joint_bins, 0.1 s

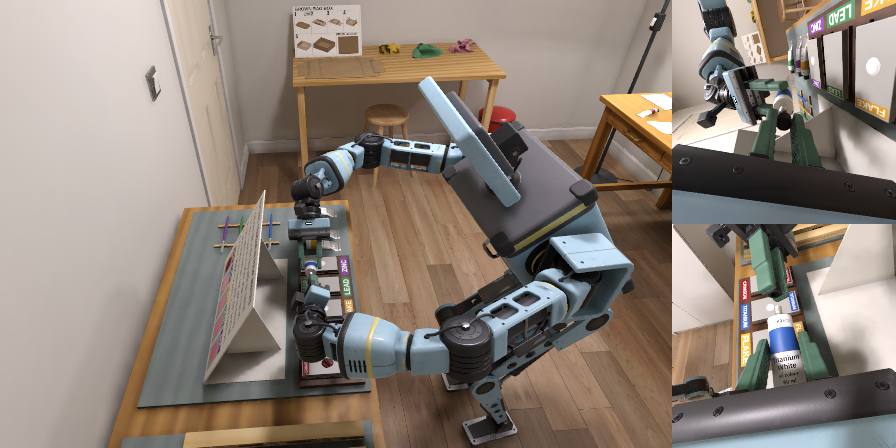R joints 129 29 -89 77 -54 52 -45, 641 -18 142, 10 78 -62, 99 -13 0, 33. L joints 130 27 -106 56 2 69 149, 652 59 155, -14 -97 -21, 45 12 -89, 17. Torso joints 259. Base. Camera 736 840 972, -15 -77 -63, -98 20 -1

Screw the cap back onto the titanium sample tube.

128 128 128 128 128 128 128 73 128 129 128 130 128 127 129 33 128 128 128 128
